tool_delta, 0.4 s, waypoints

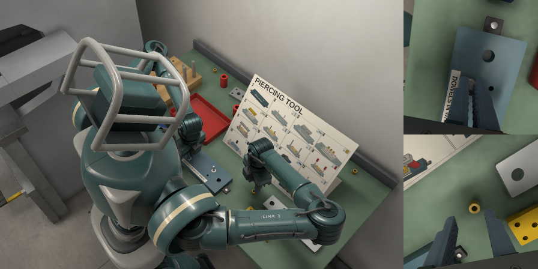R 155 1103 612, 0 100 0, 38 0 -92, 35. L -74 1111 743, -9 99 11, 74 -1 67, 7. Base. Camera 1160, -2 80 60, 100 2 0

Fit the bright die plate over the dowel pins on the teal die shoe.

R500500500 L501501500500500500515
